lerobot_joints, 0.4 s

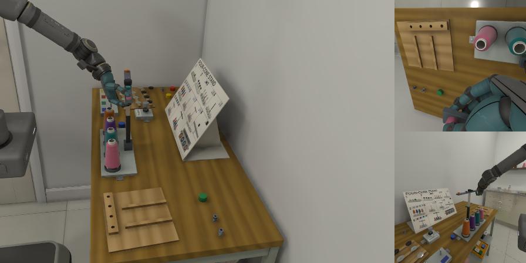R joints -82 16 -63 121 -55 42 -73, 489 -7 277, 71 -70 0, 0 0 -100, 10, tips 14 27 104, 20 50 105, 3 51 105. Torso joints 527. Base. Camera 414 -1036 780, 25 82 -51, 97 -24 10
{"j1.pos": -82.3, "j2.pos": 16.0, "j3.pos": -63.4, "j4.pos": 121.3, "j5.pos": -55.5, "j6.pos": 41.7, "j7.pos": -73.0, "grip.pos": 13, "thumb_x.pos": 13.8, "thumb_y.pos": 27.4, "thumb_z.pos": 104.2, "index_x.pos": 19.8, "index_y.pos": 49.9, "index_z.pos": 104.9, "middle_x.pos": 3.3, "middle_y.pos": 50.9, "middle_z.pos": 104.9, "t1.pos": 527.4, "forward.pos": 0.0, "left.pos": 0.0, "turn_left.pos": 0.0}

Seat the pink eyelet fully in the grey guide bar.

{"j1.pos": -82.2, "j2.pos": 15.4, "j3.pos": -64.0, "j4.pos": 122.2, "j5.pos": -57.7, "j6.pos": 39.3, "j7.pos": -73.1, "grip.pos": 0, "thumb_x.pos": 13.7, "thumb_y.pos": 49.8, "thumb_z.pos": 95.2, "index_x.pos": 16.6, "index_y.pos": 36.2, "index_z.pos": 99.4, "middle_x.pos": 4.2, "middle_y.pos": 42.0, "middle_z.pos": 100.9, "t1.pos": 527.4, "forward.pos": -0.1, "left.pos": 0.2, "turn_left.pos": 0.0}
